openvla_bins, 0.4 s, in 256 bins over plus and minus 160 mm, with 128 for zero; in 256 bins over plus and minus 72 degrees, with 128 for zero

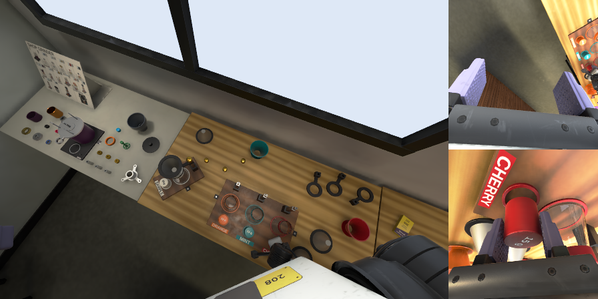R 243 437 786, 25 27 93, -33 -88 35, 44. L -438 172 299, 0 36 93, 94 -32 12, 94. Base. Head -20 69. Camera 963, 0 -36 -93

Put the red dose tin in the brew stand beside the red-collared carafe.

128 132 138 128 128 128 92 128 128 128 128 128 128 255 128 128 128 128 128
